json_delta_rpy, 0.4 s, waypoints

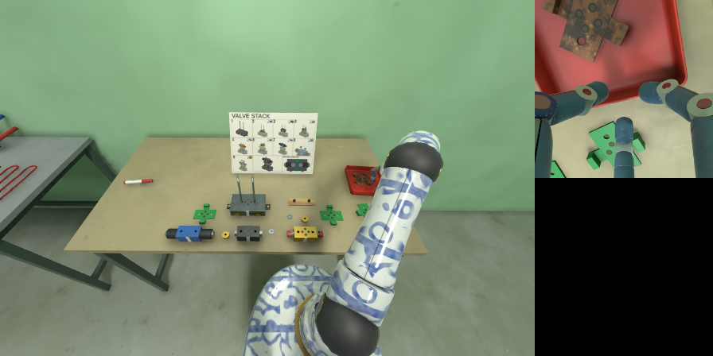R 570 -344 78, 19 1 -98, -76 -63 -15, 33, tips 0 -24 146, 20 12 146, -22 13 147. Base. Head 0 48. Camera 19 151 732, 67 0 -74, 0 -100 0

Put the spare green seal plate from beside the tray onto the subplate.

{"arm": {"position": {"x": -83.3, "y": 12.2, "z": -12.8}, "rotation": {"roll": 0.4, "pitch": 0.3, "yaw": 31.7}, "thumb": {"thumb_x": 0.0, "thumb_y": -0.2, "thumb_z": 0.0}, "index": {"index_x": 0.5, "index_y": 0.2, "index_z": 0.0}, "middle": {"middle_x": -0.4, "middle_y": 0.5, "middle_z": 0.2}}, "base": {"forward": 0.1, "left": 0.1, "turn_left": 0.0}}
